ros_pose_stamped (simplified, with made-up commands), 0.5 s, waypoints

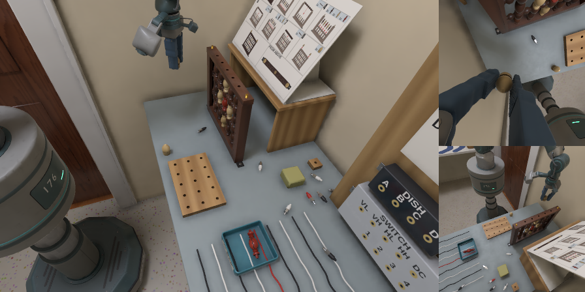R 494 379 230, -1 -1 -100, -30 -95 1, 26. Camera 591 -421 690, 6 67 -74, 100 -6 4
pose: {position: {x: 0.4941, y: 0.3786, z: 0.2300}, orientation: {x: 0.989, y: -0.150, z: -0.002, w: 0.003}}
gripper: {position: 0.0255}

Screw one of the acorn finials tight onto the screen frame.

pose: {position: {x: 0.5824, y: 0.3898, z: 0.3155}, orientation: {x: 0.988, y: 0.152, z: -0.004, w: 0.003}}
gripper: {position: 0.0000}
